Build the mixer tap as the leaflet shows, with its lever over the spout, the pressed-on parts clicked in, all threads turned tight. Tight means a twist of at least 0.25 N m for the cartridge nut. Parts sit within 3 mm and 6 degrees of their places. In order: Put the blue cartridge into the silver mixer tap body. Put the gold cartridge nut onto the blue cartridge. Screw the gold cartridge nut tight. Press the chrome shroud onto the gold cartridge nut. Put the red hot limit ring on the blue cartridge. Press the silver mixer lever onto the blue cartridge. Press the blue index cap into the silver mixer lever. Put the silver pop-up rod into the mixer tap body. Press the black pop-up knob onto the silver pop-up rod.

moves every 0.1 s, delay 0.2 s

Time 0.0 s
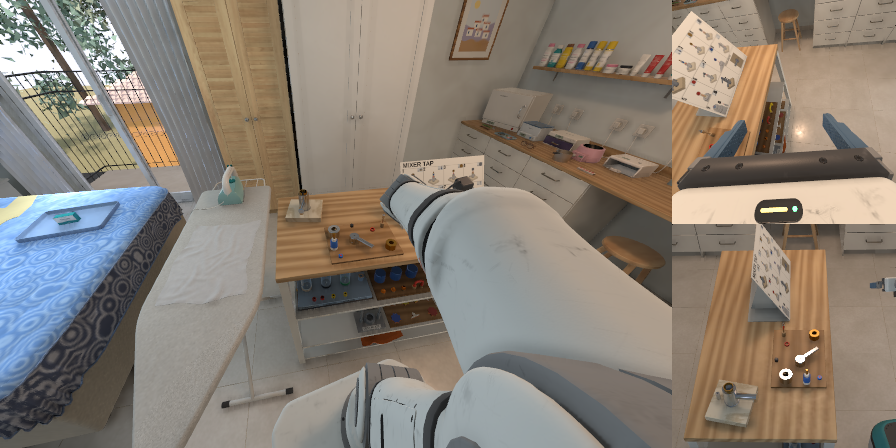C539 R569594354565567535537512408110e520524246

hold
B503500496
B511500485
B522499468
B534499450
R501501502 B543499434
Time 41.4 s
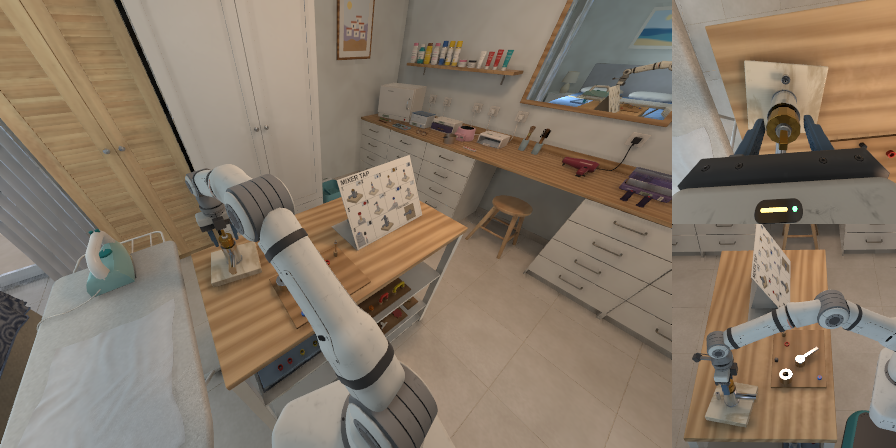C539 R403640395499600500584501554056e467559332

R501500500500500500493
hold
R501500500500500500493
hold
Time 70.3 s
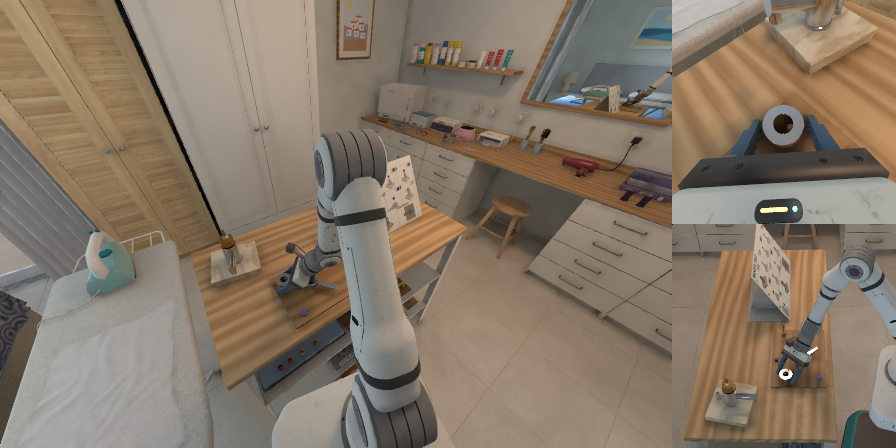C539 R453666371430571506508500600065e505539333

R500500499500500500460
R501500500500500500460
R501500500500500500460
R500500500500500500490
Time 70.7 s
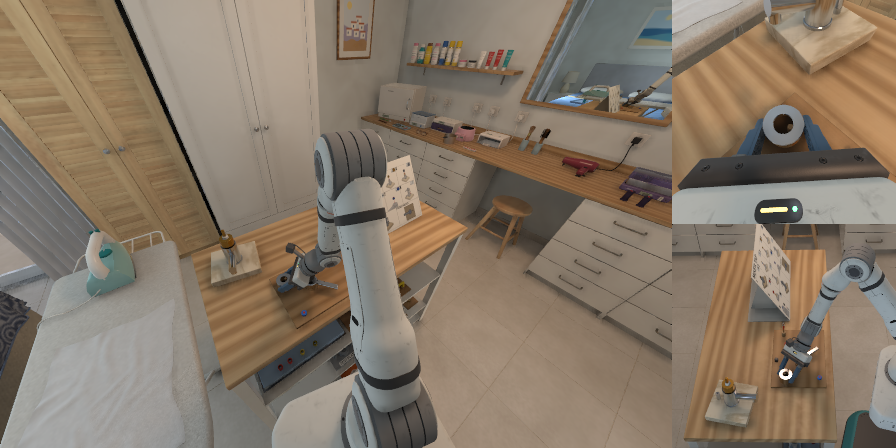C539 R453666371430571506508500600051e505539333

R500495500500500500490
R500487500500500500490
R498474501
R494461503
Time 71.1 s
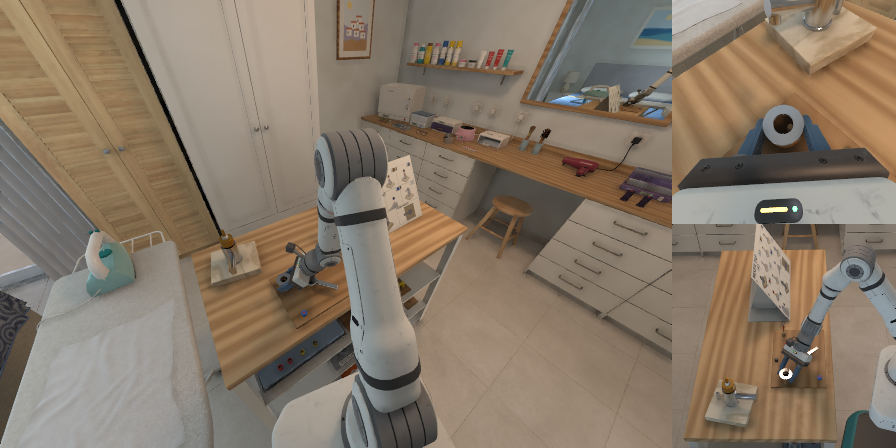C539 R453664371430571506508500600050e506538331

R487453506500501500500
R480451510500502500500
R475451513500503501500
R472452514500503501500
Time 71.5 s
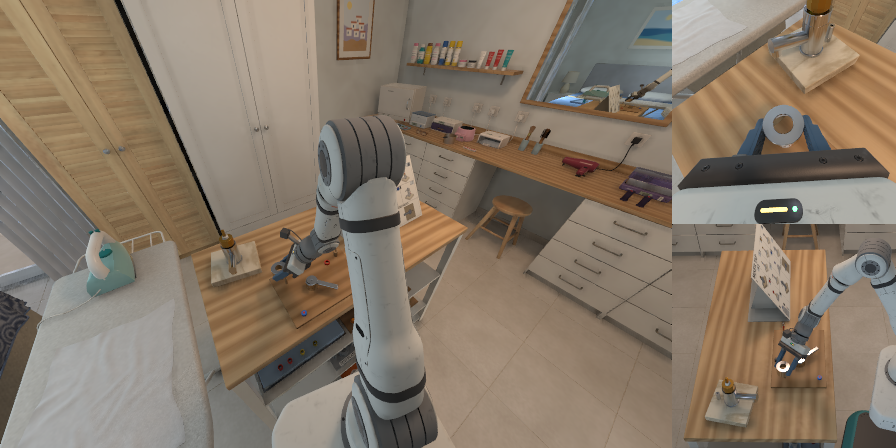C539 R450650372430571506509500600050e508532322

R471452514500503500500
R470453514500503500500
R468456516500504500500
R465460518500504501500
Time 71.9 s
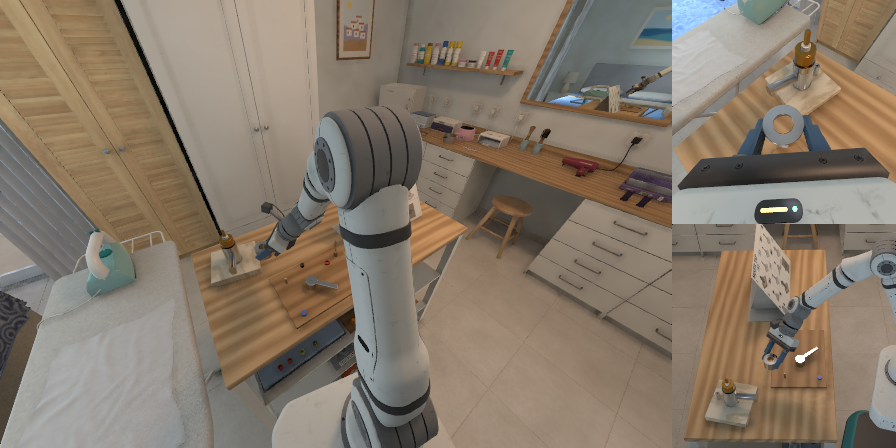C539 R437628378430571510514500599050e508526309

R460467520500505501500
R455477522500505501500
R452489524500505500500
R450502525500505500500
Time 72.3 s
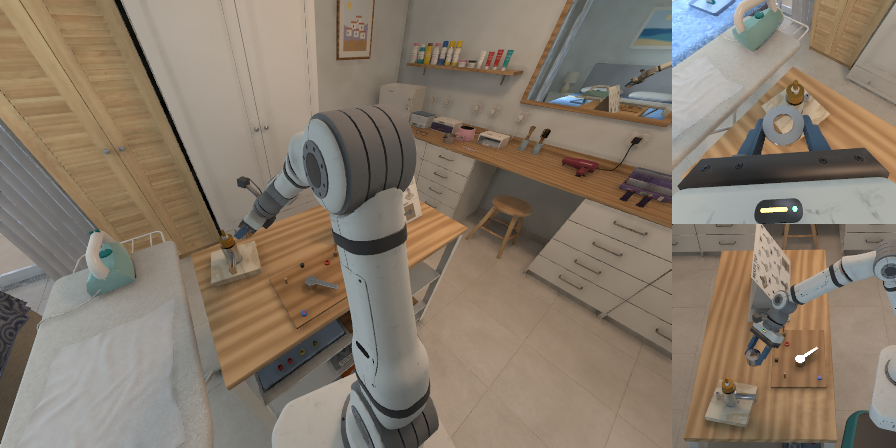C539 R424616385431571513519500598050e506526308

R455514522500505500500
R463523518501505501500
R476528512
R489531506
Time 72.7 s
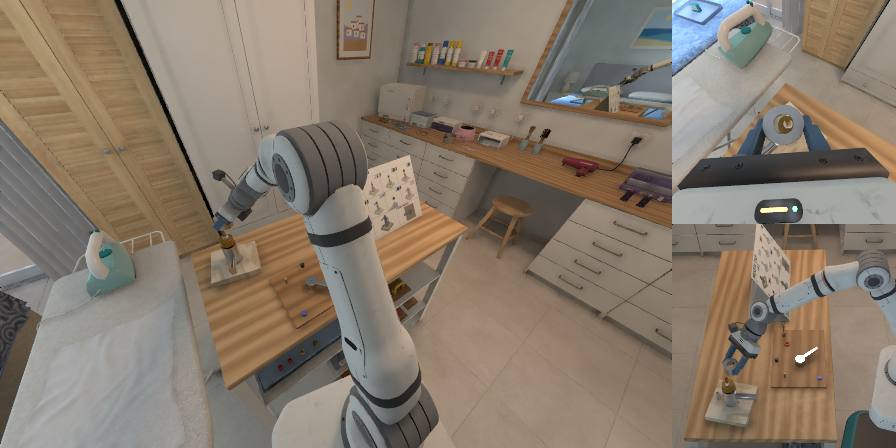C539 R405617394432571517525500597050e495532316

R498528501
R501521499
R501513499
hold
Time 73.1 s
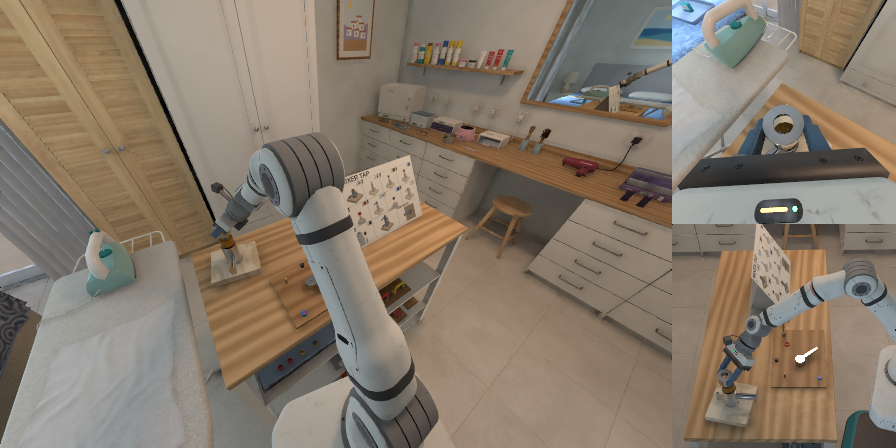C539 R401628396432570519527500596050e489538322

hold
hold
hold
hold
R501501500499501499500
